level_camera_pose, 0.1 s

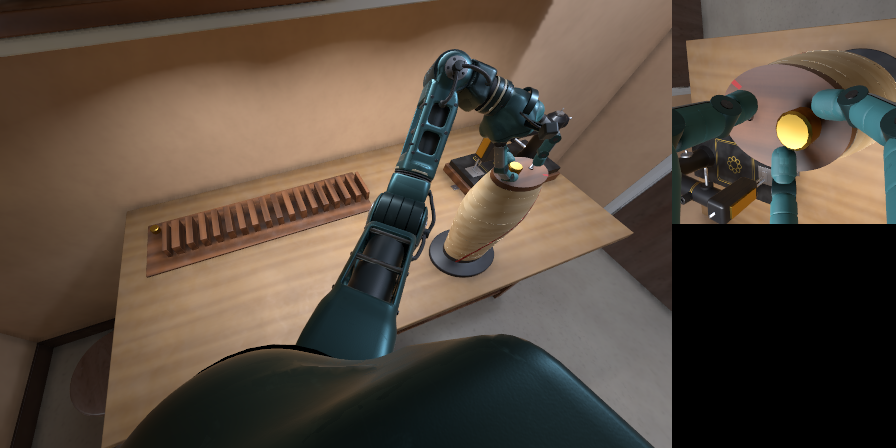R 373 372 421, 56 82 -15, -79 58 21, 42, tips 0 -29 152, 26 15 152, -26 15 152. Base. Head -36 54. Camera 747, 0 81 59, 100 0 0
R593593355556582485421558521042t500500500i500500500m500500500 B500500500 E500500

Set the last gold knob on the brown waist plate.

R588590357556582486422558523042t500499500
